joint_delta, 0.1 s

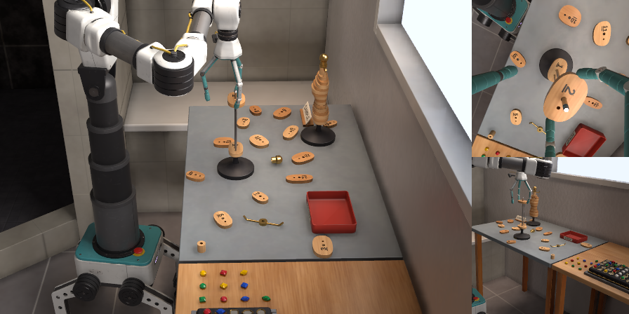R joints 82 37 -83 130 86 -96 86, 430 -52 271, -1 1 -100, 99 12 0, 98, tips 0 -62 200, 45 24 200, -46 26 200. Torso joints 481. Base. Camera 719 -1942 1285, -12 83 -54, 99 14 0

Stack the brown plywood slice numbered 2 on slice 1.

R471502471508438517504484t500500500i477497498m523497498
